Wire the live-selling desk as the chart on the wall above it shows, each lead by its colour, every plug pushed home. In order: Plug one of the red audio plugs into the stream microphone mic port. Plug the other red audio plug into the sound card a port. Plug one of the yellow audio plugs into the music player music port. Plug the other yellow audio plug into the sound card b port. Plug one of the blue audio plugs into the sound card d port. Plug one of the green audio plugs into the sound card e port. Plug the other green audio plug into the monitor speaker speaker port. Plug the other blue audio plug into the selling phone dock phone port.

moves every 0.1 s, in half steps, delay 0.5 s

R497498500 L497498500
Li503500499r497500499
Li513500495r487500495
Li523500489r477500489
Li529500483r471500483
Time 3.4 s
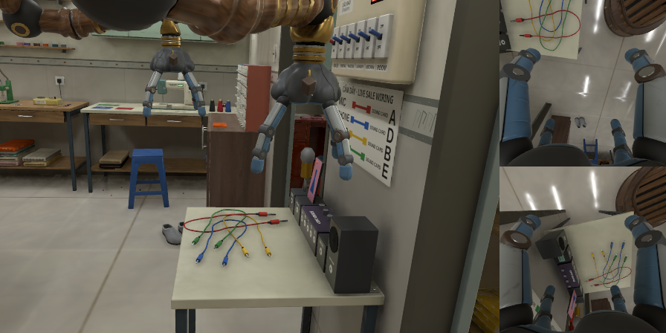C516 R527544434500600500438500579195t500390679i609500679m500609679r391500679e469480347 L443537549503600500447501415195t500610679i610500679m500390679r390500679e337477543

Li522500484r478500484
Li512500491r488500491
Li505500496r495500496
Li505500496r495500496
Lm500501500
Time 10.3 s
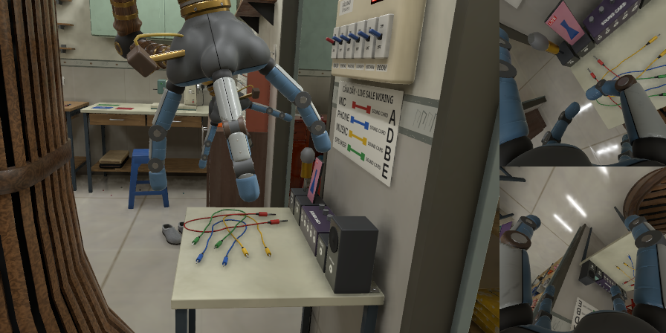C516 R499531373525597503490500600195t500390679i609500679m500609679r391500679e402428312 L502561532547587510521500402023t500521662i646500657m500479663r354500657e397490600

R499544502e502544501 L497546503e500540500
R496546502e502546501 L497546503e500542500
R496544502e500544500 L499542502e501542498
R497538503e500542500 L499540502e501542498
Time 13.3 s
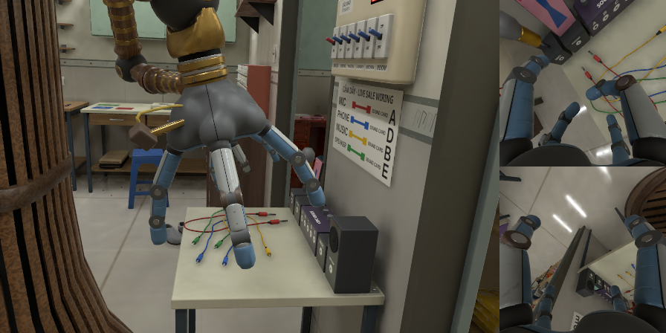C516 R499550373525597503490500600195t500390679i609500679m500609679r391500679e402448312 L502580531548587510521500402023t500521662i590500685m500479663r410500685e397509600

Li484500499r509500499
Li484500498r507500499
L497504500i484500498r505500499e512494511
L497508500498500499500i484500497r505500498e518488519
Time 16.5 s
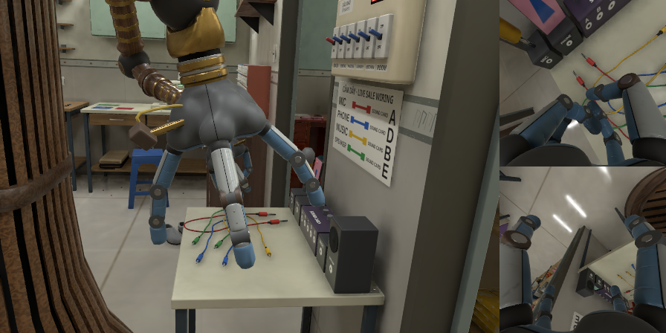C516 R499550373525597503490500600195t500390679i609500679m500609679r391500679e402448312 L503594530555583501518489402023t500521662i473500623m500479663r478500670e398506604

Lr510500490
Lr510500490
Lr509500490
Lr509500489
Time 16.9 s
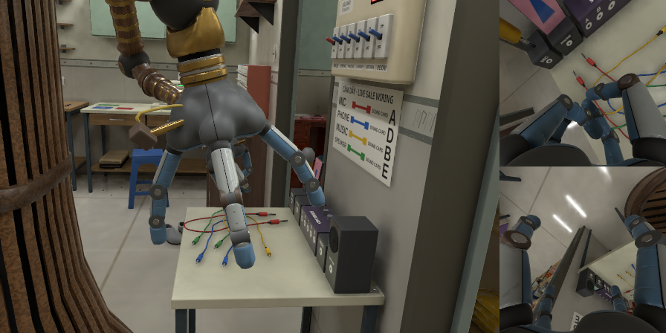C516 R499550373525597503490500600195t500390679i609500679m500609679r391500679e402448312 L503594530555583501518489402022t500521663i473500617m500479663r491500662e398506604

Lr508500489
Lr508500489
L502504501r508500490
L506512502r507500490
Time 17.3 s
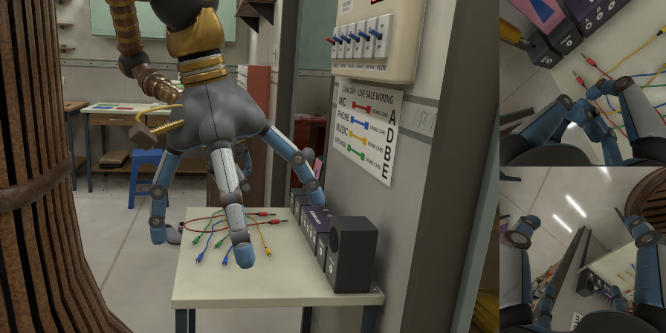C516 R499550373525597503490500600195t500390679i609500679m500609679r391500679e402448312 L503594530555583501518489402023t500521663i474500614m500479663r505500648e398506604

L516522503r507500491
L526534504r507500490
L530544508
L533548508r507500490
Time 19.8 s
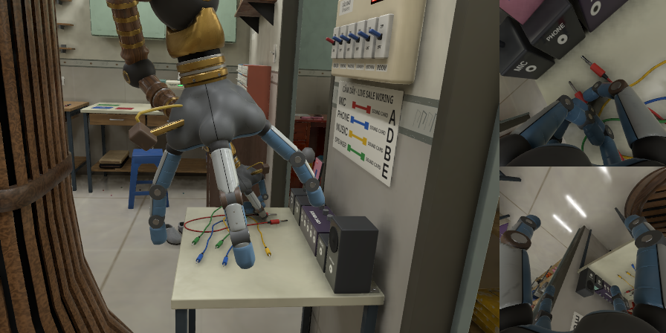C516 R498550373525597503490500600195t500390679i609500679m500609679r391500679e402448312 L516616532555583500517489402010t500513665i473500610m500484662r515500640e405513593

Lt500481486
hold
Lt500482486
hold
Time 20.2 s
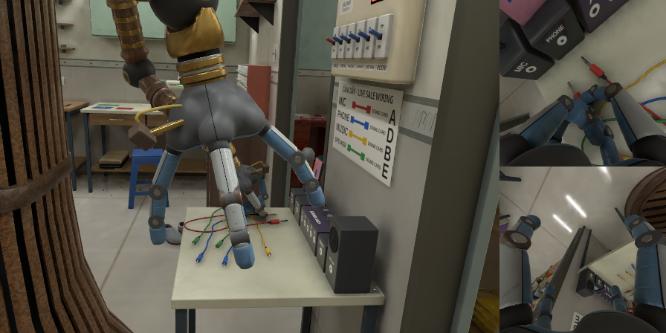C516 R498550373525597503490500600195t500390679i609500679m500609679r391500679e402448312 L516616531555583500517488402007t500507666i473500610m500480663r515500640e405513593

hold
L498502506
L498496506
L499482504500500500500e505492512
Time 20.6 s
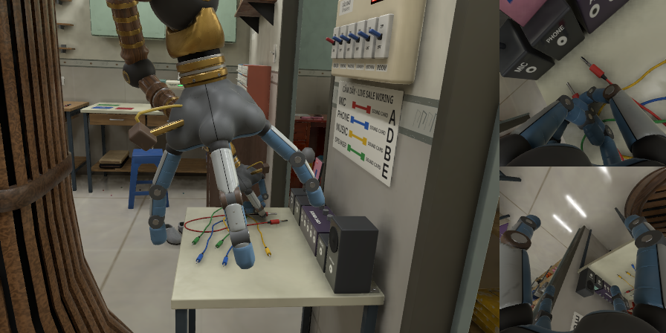C516 R498550373525597503490500600195t500390679i609500679m500609679r391500679e402448312 L516616531555583500517489402006t500503666i473500610m501477664r515500640e405513593

L500466506502500501500
L507458517506502505500
L515460526509504511500
L528474535511506512500e518500497
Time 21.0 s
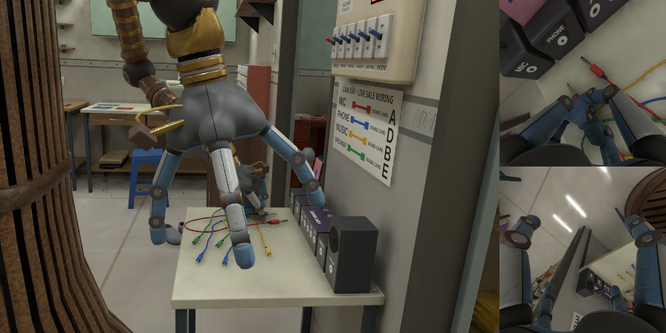C516 R499550373525597503490500600195t500390679i609500679m500609679r391500679e402448312 L516615531555583500517489402006t500502666i473500610m501476665r515500640e405513593

L535490539512506511500e514510483
L530500529508502507500e517508486
L519502511
L507502504
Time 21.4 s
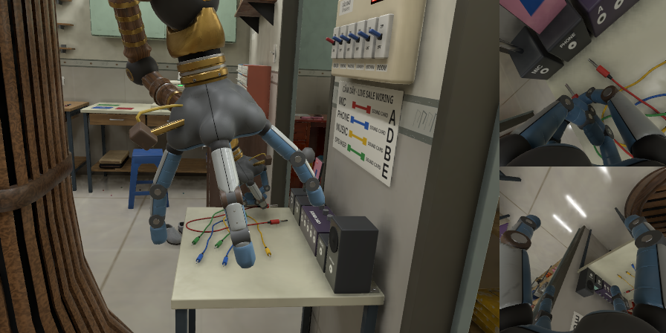C516 R498550373525597503490500600195t500390679i609500679m500609679r391500679e402448312 L517608534553585503517493402006t500501666i473500610m500476665r515500640e407511596

hold
hold
hold
hold
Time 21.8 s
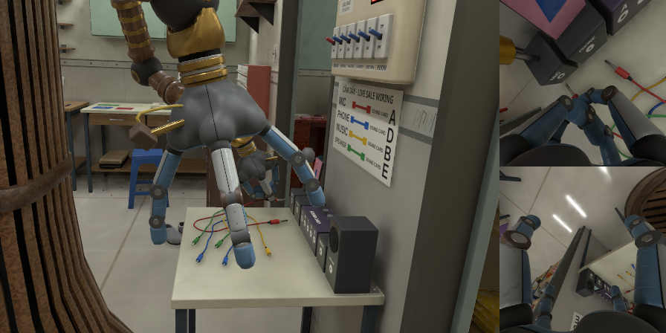C516 R499550373525597503490500600195t500390679i609500679m500609679r391500679e402448312 L524607541547588506514500401005t500500665i473500610m500475666r515500640e411511595

L507498501501504498500
L513496501500506497500
L513496501500504497500
L513498501
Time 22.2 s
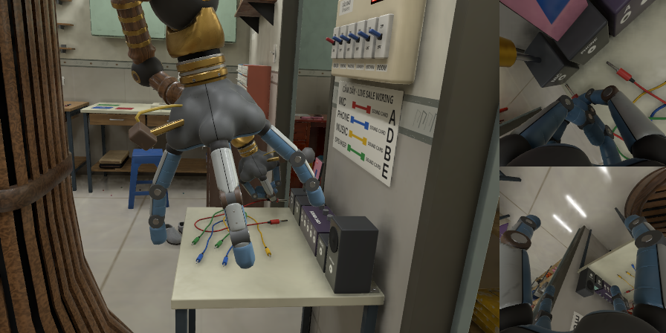C516 R498550373525597503490500600195t500390679i609500679m500609679r391500679e402448312 L524607541547588507514500401005t500500665i473500610m500475666r515500640e412512595

L514500502
L513500503
L506498502
hold
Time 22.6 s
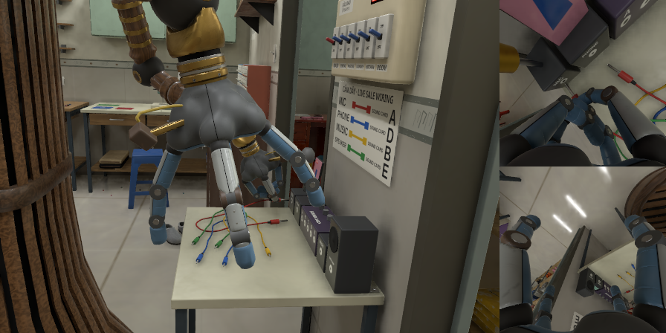C516 R499550373525597503490500600195t500390679i609500679m500609679r391500679e402448312 L527606541548587506511500401006t500500665i473500610m500475666r515500640e413511595

hold
hold
L502498501
L506498502
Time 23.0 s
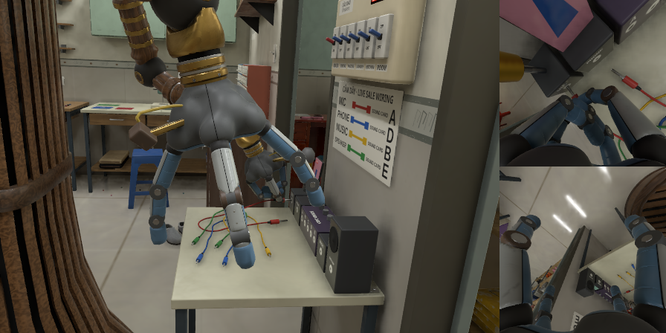C516 R499550373525597503490500600195t500390679i609500679m500609679r391500679e402448312 L530607541548587506511500401006t500500665i473500610m499475666r515500640e414512594

L509498502
L509500502
hold
hold
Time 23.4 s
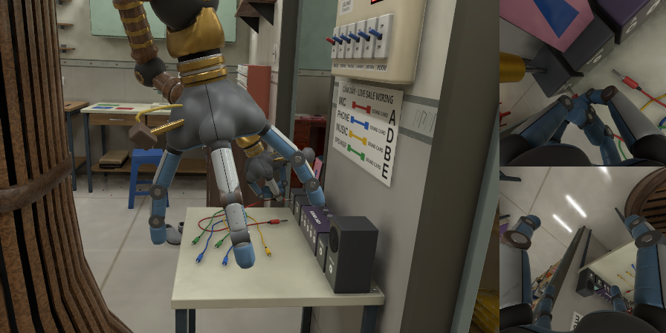C516 R498550373525597503490500600195t500390679i609500679m500609679r391500679e402448312 L530606541548587506511500401005t500500665i473500610m499475666r515500640e415512594

hold
hold
L502498504
L502498507
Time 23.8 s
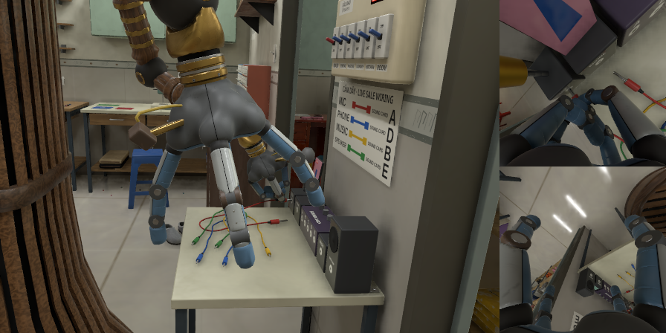C516 R498550373525597503490500600195t500390679i609500679m500609679r391500679e402448312 L531606541548587506511500401005t500500665i473500610m499475666r515500640e416512593

L503496505
L505494504
L504496501
L506498500
L507500498
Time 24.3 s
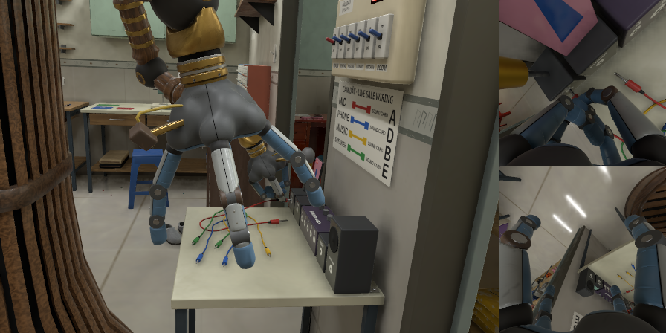C516 R498550373525597503490500600195t500390679i609500679m500609679r391500679e402448312 L532606541548587506511500401006t500500665i473500610m499475666r515500640e416512593

L504502498
L504502501
L505502504
L505500507
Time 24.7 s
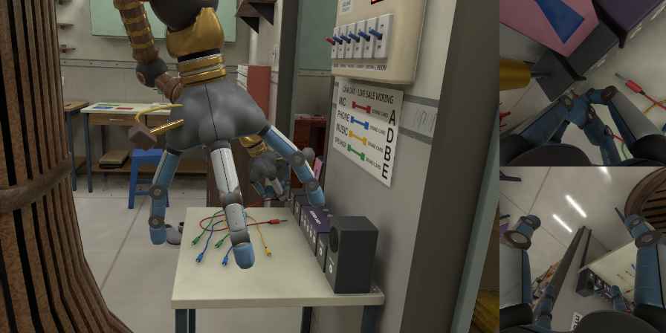C516 R498550373525597503490500600195t500390679i609500679m500609679r391500679e402448312 L532606541548587506511500401005t500500665i473500610m498475666r515500640e416512593

R499498502 L505500510
L503498505
hold
L502498501
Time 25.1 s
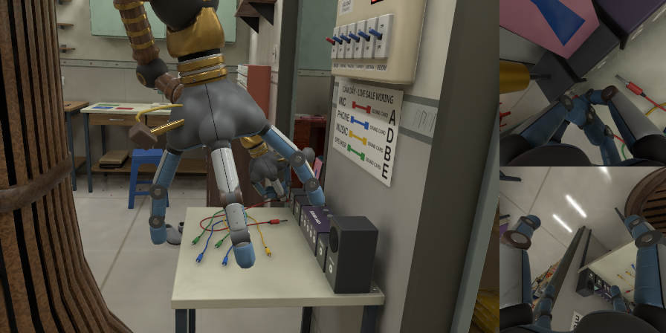C516 R498550373525597503490500600195t500390679i609500679m500609679r391500679e402448312 L533607541548587506512500401005t500499664i473500610m498474666r515500640e417513592

hold
hold
Lt500505502m500499497
Lt500510503m500494499
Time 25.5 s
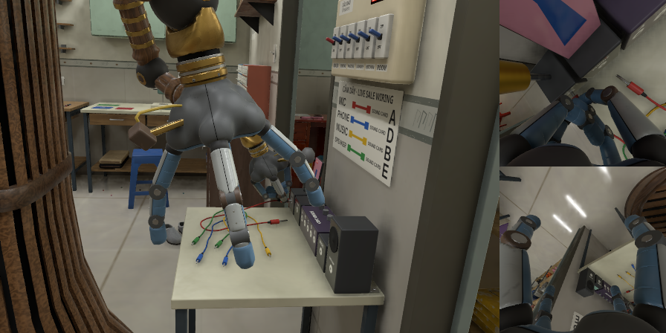C516 R498550373525597503490500600195t500390679i609500679m500609679r391500679e402448312 L533606541548587506511500401006t500500664i473500610m498475666r515500640e417512592

Lt500510504m502489505
Lt500510503m502492505
Lt500511503m502504502
Lt500511502m501506501
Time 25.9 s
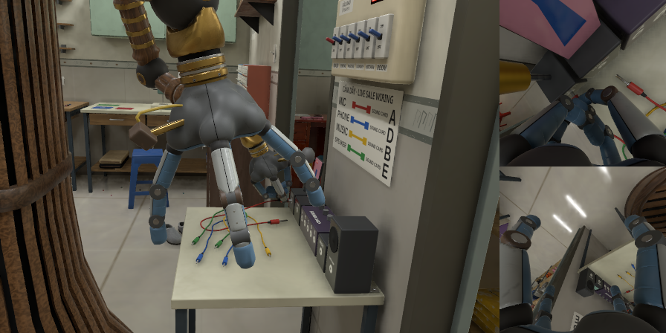C516 R499550373525597503490500600195t500390679i609500679m500609679r391500679e402448312 L533606541548587506511500401006t500500665i473500610m498474666r515500640e417513592

Lt500511502m500506501
Lt500511501m500506501
Lt500511501m500504502
Lt500508500m500505501
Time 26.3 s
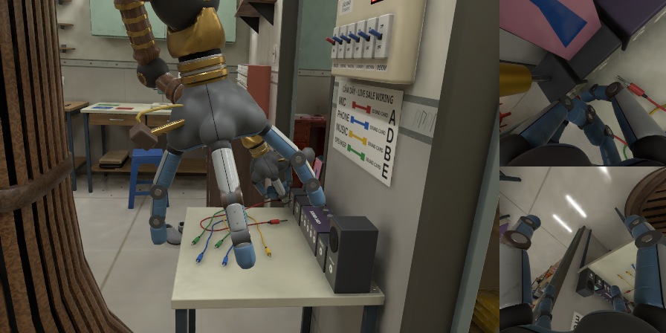C516 R499550373525597503490500600195t500390679i609500679m500609679r391500679e402447312 L534606541549587506511500401025t500510668i473500610m499466669r515500640e417513592

Lm500506501
Lm500507501
Lm499505501
L497500500500500497500t500501501m499501502
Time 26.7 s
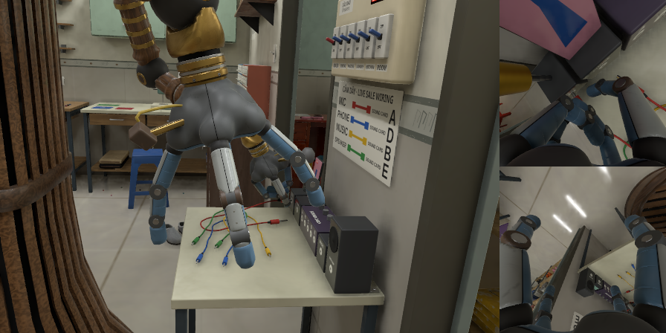C516 R499550373525597503490500600195t500390679i609500679m500609679r391500679e402447312 L534606541549587506511500401034t500527671i473500610m500474670r515500640e417512592

L493502499499502492500t500501502m499496504
L484502500500502484500t500502502m500490505
L476502506501502477500t500502502m500486505
L473500506501502474500t500503503m500489504e451500505
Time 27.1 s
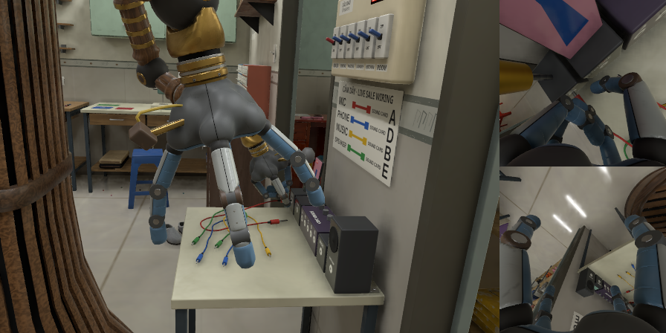C516 R499550373525597503490500600195t500390679i609500679m500609679r391500679e402447312 L534606542549587506511500401037t500533671i473500610m500476673r515500640e417512592

L478500504503500479500m500498501e460502500
L487500502502500486500t500502502m500503499e474504496
L496500502m500504499e489502498
Le498500499
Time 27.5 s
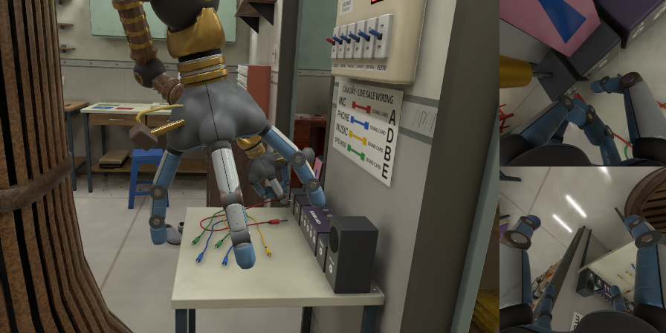C516 R499550373525597503490500600195t500390679i609500679m500609679r391500679e402448312 L532606542554584506511500401042t500534673i473500610m500473677r515500640e413513593

L499500502
hold
Lt500495505m500507500
Lm500514494
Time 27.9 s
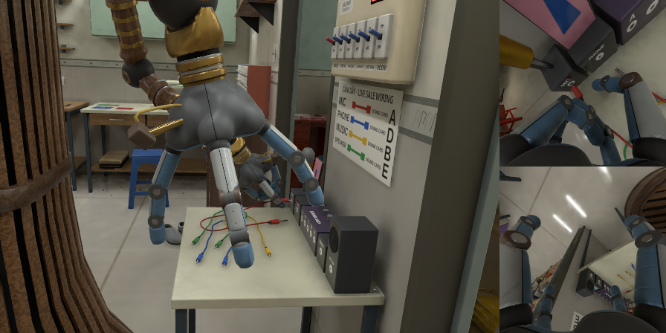C516 R498550373525597503490500600195t500390679i609500679m500609679r391500679e402447312 L528606542567574507510500400053t500538676i473500610m500466680r515500640e403513593

Lt500494505m500514494
Lt500488500m500514493
Lt500485497m500513492
Lt500481494m500513492
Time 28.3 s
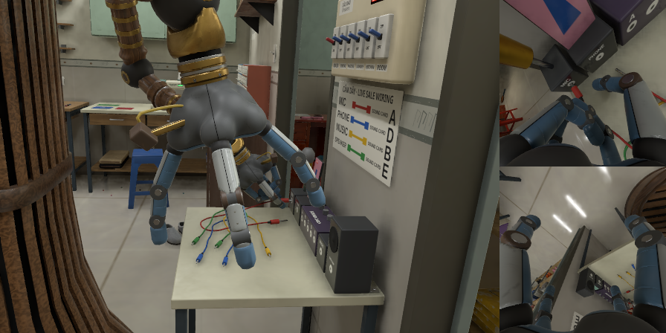C516 R499550373525597503490500600195t500390679i609500679m500609679r391500679e402447312 L529606542566574507510500401051t500538676i473500610m500467679r515500640e403513593

Lt500481492m501513492
Lt500481491m502512491
Lt500480488m502512492
Lt500479487m502513491
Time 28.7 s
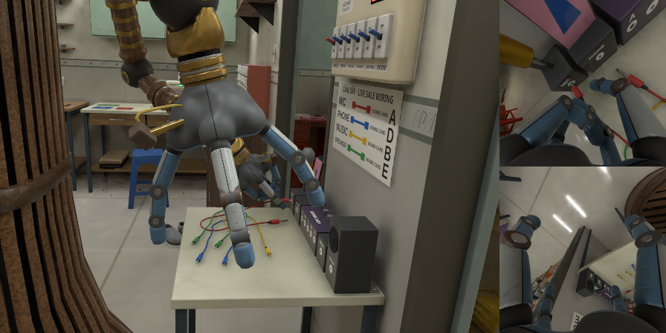C516 R498550373525597503490500600195t500390679i609500679m500609679r391500679e402447312 L529606543566574507510500401028t500530682i473500610m500482674r515500640e403513593

Lt500483489m501515490
Lt500487492m500517489
Lt500489493m500518488
L506498502
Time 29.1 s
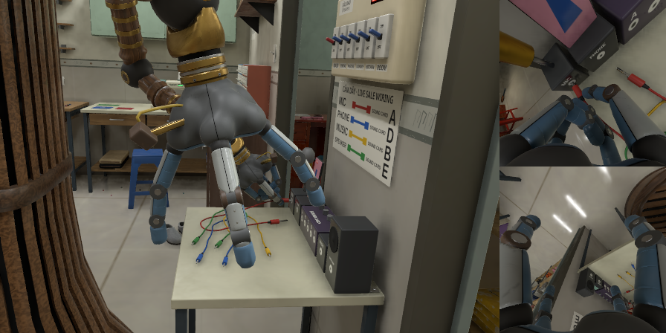C516 R499550373525597503490500600195t500390679i609500679m500609679r391500679e402447312 L528606543566574507510500401005t500511677i473500610m500486671r515500640e403513593

L516498503
L524498503
L529498504
L524498503
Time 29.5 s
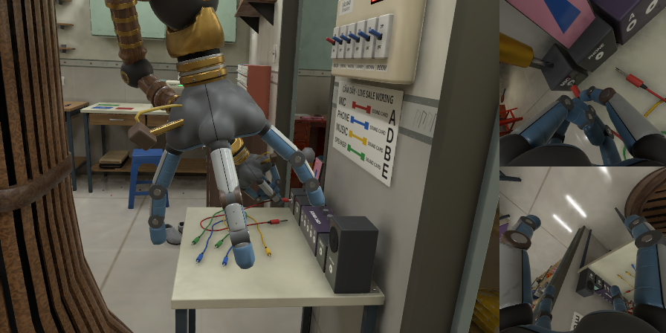C516 R498550373525597503490500600195t500390679i609500679m500609679r391500679e402447312 L528606542566574507510500401002t500505674i473500610m501484672r515500640e403513593

L519498503
L520498504
L520498507
L519498509
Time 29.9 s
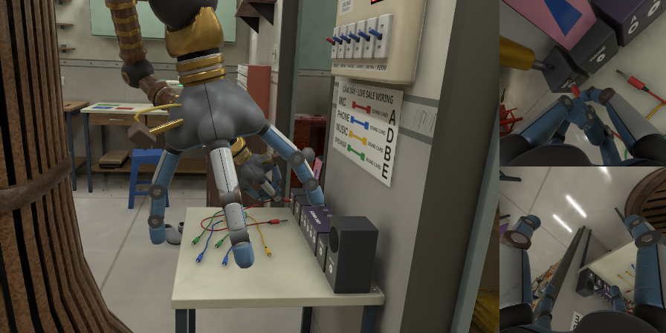C516 R498550373525597503490500600195t500390679i609500679m500609679r391500679e402448312 L530606542566575507510500401002t500504674i473500610m499483672r515500640e405513592

L518498510
L515498510
L506498508
L502498504
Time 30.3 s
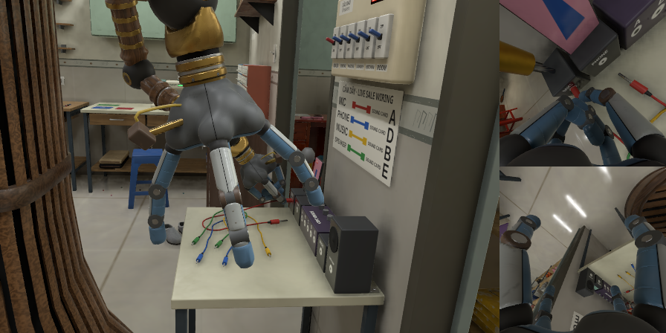C516 R498550373525597503490500600195t500390679i609500679m500609679r391500679e402448312 L532606542566575507510500401001t500503673i473500610m498482673r515500640e406514591

hold
hold
hold
Lt500506502m501502497
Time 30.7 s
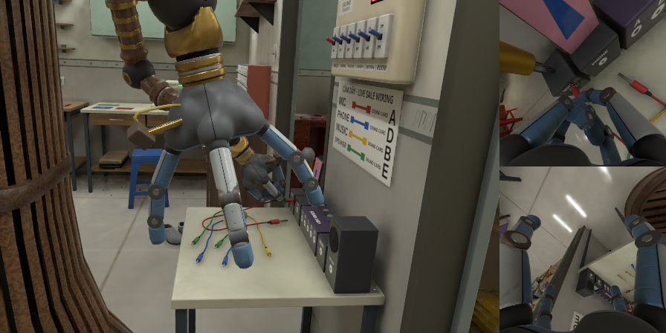C516 R498550373525597503490500600195t500390679i609500679m500609679r391500679e402448312 L531606542566575507510500401001t500503673i473500610m498482673r515500640e405514591

Lt500511503m500494500
Lt500511503
Lt500511503m501494500
Lt500512502m501493500
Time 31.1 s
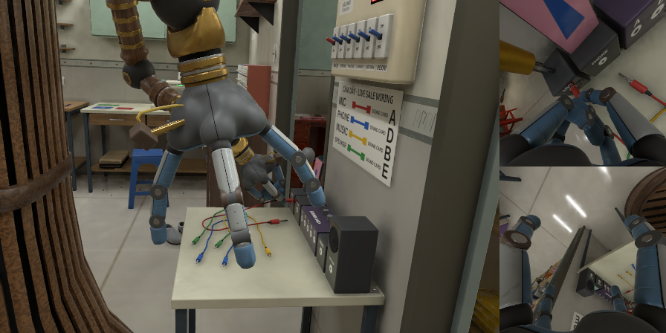C516 R499550373525597503490500600195t500390679i609500679m500609679r391500679e402448312 L531606542566575507510500401001t500503673i473500610m499482673r515500640e405514592

Lm501493504
Lt500503499m500500503
Lt500497497m500504501
L497500503t500497498m500503502
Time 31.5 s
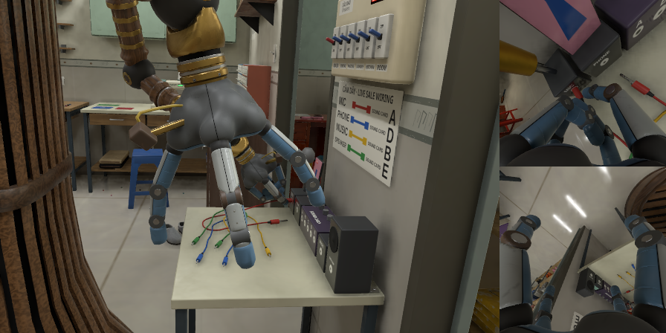C516 R499550373525597503490500600195t500390679i609500679m500609679r391500679e402448312 L532606543566574507510500401016t500514676i473500610m499478672r515500640e405514591

hold
Lm500499503
Lm500498502
L497498500
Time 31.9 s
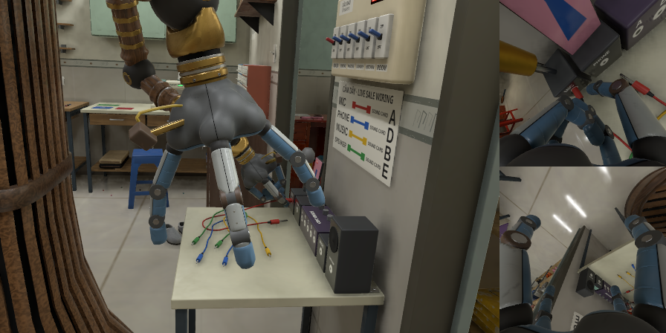C516 R498550373525597503490500600195t500390679i609500679m500609679r391500679e402447312 L532606543566574507510500401028t500522676i473500610m500474675r515500640e405514592

L492494501
L484490500
L472480499
L461470496499500502500
L454462486498496511500
L447454475497492521500
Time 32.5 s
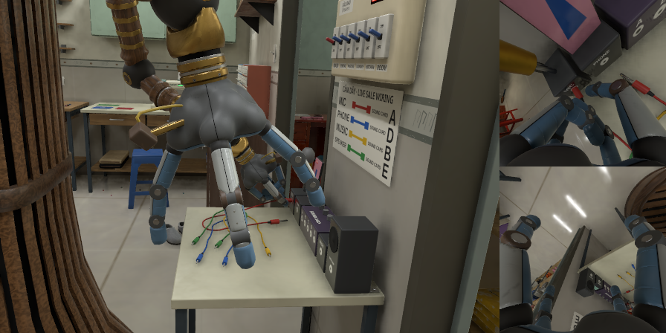C516 R499550373525597503490500600195t500390679i609500679m500609679r391500679e402447312 L532606543566574507510500401028t500520675i473500610m500473678r515500640e405514592

L446448464496490526500
L446446461496488529500
L454456468498490527500
L466468475497492521500
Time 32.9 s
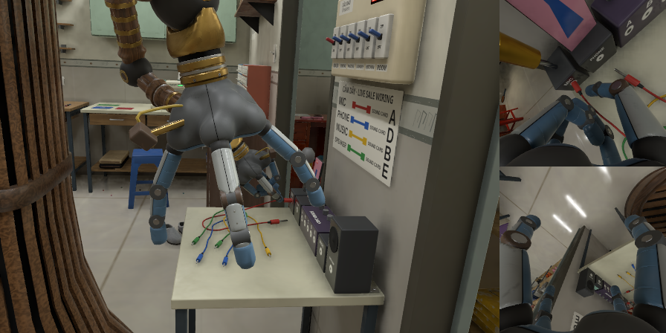C516 R499550373525597503490500600195t500390679i609500679m500609679r391500679e402447312 L525601542565575507510500401028t500520675i473500610m500473678r515500640e401511596

L482484487
hold
L497500503
hold
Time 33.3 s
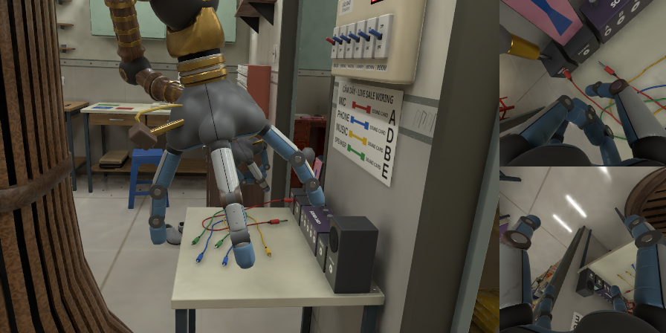C516 R499550373525597503490500600195t500390679i609500679m500609679r391500679e402447312 L513590534549586509518500402028t500520675i473500610m500473678r515500640e401512595

L497498500t500493494i515500534m500519484r487500518
L500498494500498500500t500494489i579500574m500513484r416500548
L501498490500496500500t500501489i659500553m500503488r341500514
L501500480500496500500t500507495i659500512m500494495
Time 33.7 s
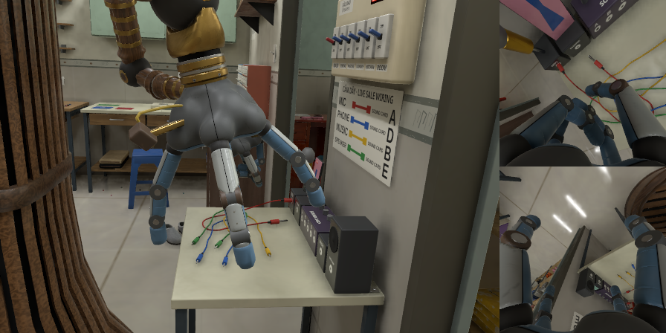C516 R499550373525597503490500600195t500390679i609500679m500609679r391500679e402448312 L510587531543590509520500402028t500520675i473500610m500473678r515500640e402512594

L501498469500494500500t500505497m500494499r419500470
L502498462500492500500i537500478
L503500457500492500500t500501499
L503500460500492500500t500500499i502500498
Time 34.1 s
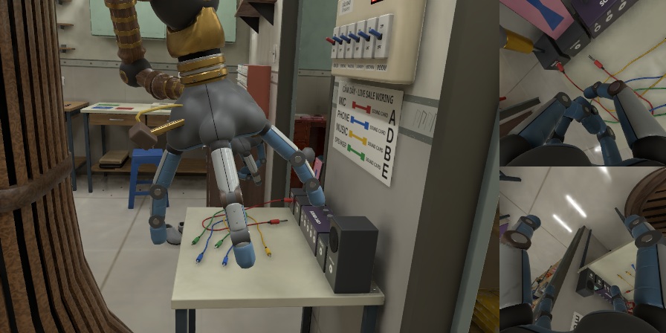C516 R499550373525597503490500600195t500390679i609500679m500609679r391500679e402447312 L510587531543590510521500402011t500516668i509500667m500485666r468500681e402513592

L502498467500492500500t500501500
L500498476i501500499
L499498486500498500500i504500496
L498500496
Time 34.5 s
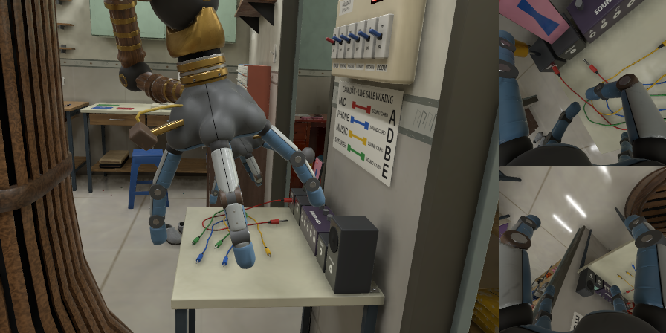C516 R499550373525597503490500600195t500390679i609500679m500609679r391500679e402447312 L510587524542590511526500403021t500520663i644500659m500479663r356500659e404516587

L498500499
hold
hold
Lt500499500i505500495r499500498
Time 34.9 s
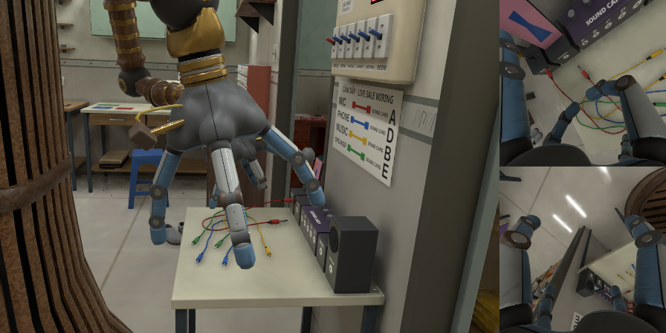C516 R499550373525597503490500600195t500390679i609500679m500609679r391500679e402448312 L511587517541590513531500405023t500521663i642500661m500479663r355500658e406520578

Li503500497r508500506
Li488500510r513500510
Li487500510r514500510
Li486500510r514500509
Li486500509r514500508
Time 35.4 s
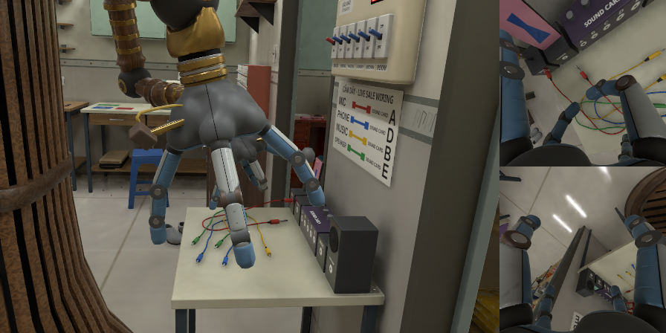C516 R499550373525597503490500600195t500390679i609500679m500609679r391500679e402448312 L511587516541590514531500405023t500522663i643500660m500479663r355500658e406520577

Li485500508r515500508
Li485500508r515500507
Li485500507r515500506
Li484500506r516500506
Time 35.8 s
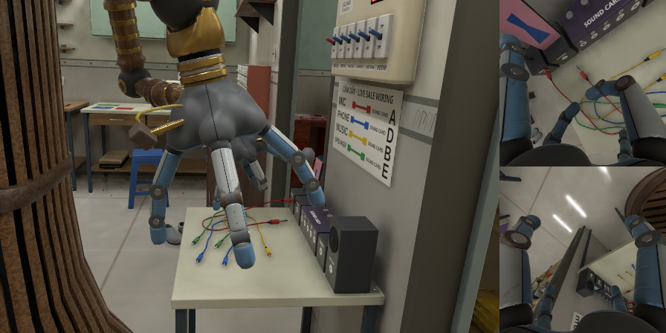C516 R499550373525597503490500600195t500390679i609500679m500609679r391500679e402448312 L511587516541590514531500405022t500521663i630500670m500479663r368500667e406520577

Li484500505r516500505
Li484500505r516500504
Li484500504r516500504
L499500502498500499500i483500503r516500503
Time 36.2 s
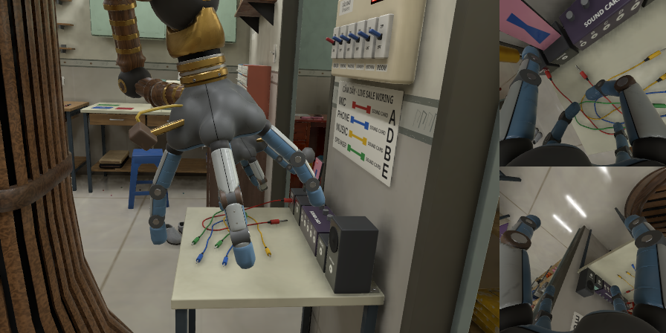C516 R499550373525597503490500600195t500390679i609500679m500609679r391500679e402448312 L511587516541590514531500405022t500521663i611500681m500479663r384500676e406520577

L497502500i483500503r516500502
L496504502498498496500i483500502r516500501
L497506500497498495500i483500501r516500501
L497508500495500496500t500501500i483500500r516500500
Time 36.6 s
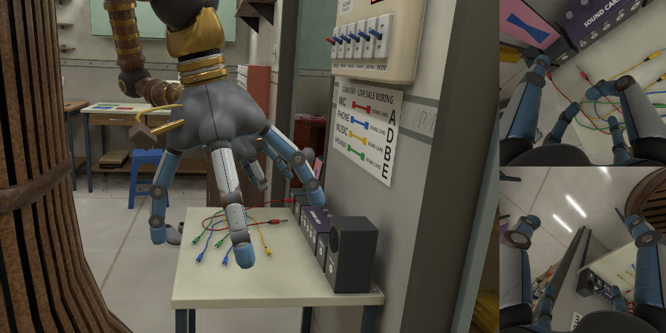C516 R499550373525597503490500600195t500390679i609500679m500609679r391500679e402448312 L511587516541590514531500405022t500521663i591500688m500479663r406500683e406520577

L497510500495500496500i483500500r513500499
L497512500495500493500i483500499r509500499
L497512500495500493500i483500498r506500498
L497510500494500495500i483500497r505500498
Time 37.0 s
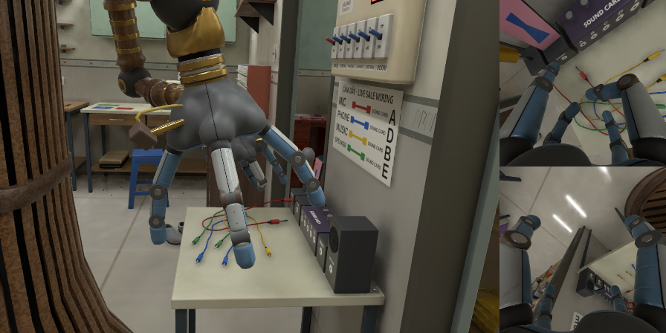C516 R499550373525597503490500600195t500390679i609500679m500609679r391500679e402448312 L511588516543589513532499405022t500520663i569500692m500479663r425500685e405520578

L496510499494500495500i484500497r505500498
L497510500497500495500i484500496r505500498
L499508502498500496500i484500495r505500498
L497504500497500497500i484500495r504500498
